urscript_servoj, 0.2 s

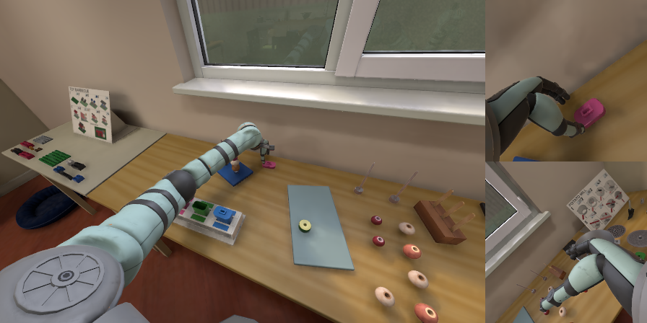R joints -9 48 69 140 -124 98 -111, 339 -406 343, 64 72 -29, 64 -70 -31, 81, tips 13 -10 103, 18 89 104, 3 90 105. L joints 60 38 -30 59 59 -69 52, 705 277 51, 2 -13 -99, -98 -17 0, 48, tips 13 -9 105, 18 -70 106, 4 -70 105. Torso joints 205. Base. Head 29 33. Camera 161 43 563, 62 41 -67, 48 -87 -9
servoj([-0.1563, 0.8407, 1.2104, 2.4513, -2.1597, 1.7141, -1.9357]) # right
rq_move(0) # right
set_thumb([0.013, -0.010, 0.103]) # right
set_index([0.018, 0.089, 0.104]) # right
set_middle([0.003, 0.090, 0.105]) # right
servoj([1.0462, 0.6573, -0.5208, 1.0256, 1.0245, -1.2098, 0.9152]) # left
rq_move(102) # left
set_thumb([0.013, -0.009, 0.105]) # left
set_index([0.018, -0.070, 0.106]) # left
set_middle([0.004, -0.070, 0.105]) # left
set_torso([0.205])
set_base([0.000, 0.000, 0.0000])
set_head([0.5107, 0.5828])

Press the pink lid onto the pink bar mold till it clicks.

servoj([1.0406, 0.6241, -0.5353, 0.9856, 0.9853, -1.1597, 0.9064]) # left
set_middle([0.004, -0.070, 0.106]) # left
set_base([0.000, 0.000, 0.0001])
